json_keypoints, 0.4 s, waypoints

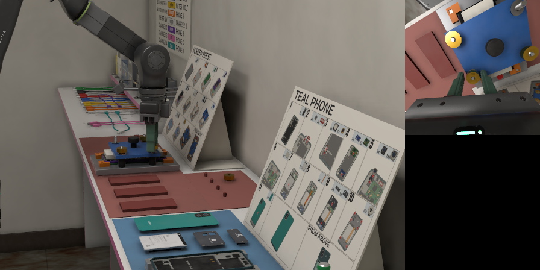R 552 -23 70, 0 0 -100, 35 94 0, 35. Base. Camera 207 -1673 498, 27 93 -23, 96 -28 1
{"arm": {"points": [552.8, -22.6, 189.9, 542.8, -48.4, 69.9, 562.1, 3.1, 69.8]}, "base": [0.0, 0.0, 0.000]}

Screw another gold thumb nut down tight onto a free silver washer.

{"arm": {"points": [552.5, -22.2, 189.6, 550.6, -32.2, 69.6, 553.7, -12.4, 69.6]}}
